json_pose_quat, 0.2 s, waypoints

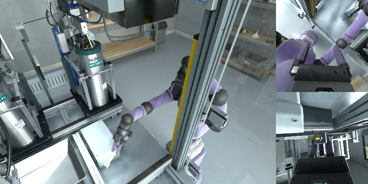R 607 -59 975, 68 34 -65, -44 90 0, 18. L 214 -29 1199, 37 14 -92, 56 -82 10, 68. Camera 784 412 1798, -44 -63 -65, -82 58 -1
{"right": {"position": [0.607, -0.059, 0.975], "rotation": [0.409, -0.206, 0.883, 0.097], "gripper": 0.018}, "left": {"position": [0.214, -0.029, 1.199], "rotation": [0.011, -0.932, -0.299, -0.203], "gripper": 0.068}}

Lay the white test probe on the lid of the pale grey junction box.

{"right": {"position": [0.612, -0.169, 1.002], "rotation": [0.413, -0.213, 0.880, 0.101], "gripper": 0.000}, "left": {"position": [0.214, -0.030, 1.200], "rotation": [0.012, -0.934, -0.296, -0.200]}}
